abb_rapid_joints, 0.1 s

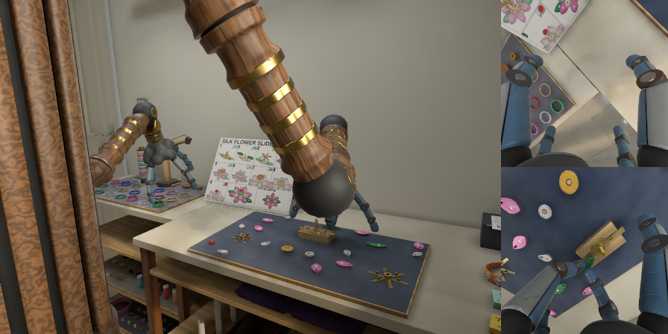R joints 48 27 -65 92 26 -103 18, 649 -252 75, 0 1 -100, 100 4 0, 4, tips 0 -11 180, 126 0 172, 0 13 180, -126 0 171. L joints 6 0 10 120 5 -100 76, 582 354 144, 34 0 -94, 0 -100 0, 195, tips 0 110 179, 110 0 179, 0 -110 179, -110 0 179. Torso joints 492. Base. Camera -298 -603 470, 81 55 -21, 55 -83 -4
T_ROB_R: MoveAbsJ [48.1,27.5,-65.2,92.5,25.7,-103.2,18.4], vmax, fine, tool0;
T_ROB_R: g_MoveTo 3.6;
T_ROB_R: Set_thumb [0.0,-10.6,179.9];
T_ROB_R: Set_index [126.1,0.0,171.8];
T_ROB_R: Set_middle [0.3,12.6,179.8];
T_ROB_R: Set_ring [-126.4,0.0,171.4];
T_ROB_L: MoveAbsJ [6.1,-0.3,9.5,120.1,5.4,-100.3,76.2], vmax, fine, tool0;
T_ROB_L: g_MoveTo 195.4;
T_ROB_L: Set_thumb [0.0,109.8,178.8];
T_ROB_L: Set_index [109.7,0.0,178.9];
T_ROB_L: Set_middle [0.0,-109.8,178.8];
T_ROB_L: Set_ring [-109.8,0.0,178.8];
Set_torso [491.8];
Set_base [0.0,0.0,0.0];

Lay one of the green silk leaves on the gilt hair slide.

T_ROB_R: MoveAbsJ [48.4,27.3,-65.7,92.1,25.7,-102.7,16.9], vmax, fine, tool0;
T_ROB_R: g_MoveTo 0.0;
T_ROB_R: Set_thumb [0.0,-4.4,176.6];
T_ROB_R: Set_index [126.0,0.0,171.9];
T_ROB_R: Set_middle [0.0,4.2,174.9];
T_ROB_R: Set_ring [-126.4,0.0,171.3];
Set_base [-0.1,0.0,0.0];
